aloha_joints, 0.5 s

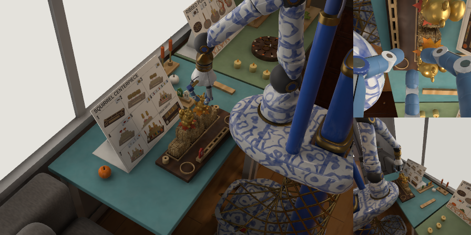R joints -47 1 -18 133 0 47 62, 315 142 250, -2 -2 -100, 84 -54 -1, 25, tips 0 -20 147, 18 10 147, -18 10 147. Torso joints 563. Base. Camera -260 1208 1320, 39 -60 -70, -84 -54 -1
[-0.824, 0.009, -0.311, 2.329, -0.005, 0.829, 1.088, 0.17, 0.000, -0.020, 0.147, 0.018, 0.010, 0.147, -0.018, 0.010, 0.147, 0.563, 0.000, 0.000, 0.000]

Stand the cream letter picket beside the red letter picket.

[-0.577, 0.141, -0.491, 2.201, 0.181, 0.825, 0.914, 0.17, 0.000, -0.020, 0.147, 0.018, 0.011, 0.147, -0.017, 0.011, 0.147, 0.563, 0.000, 0.000, 0.000]
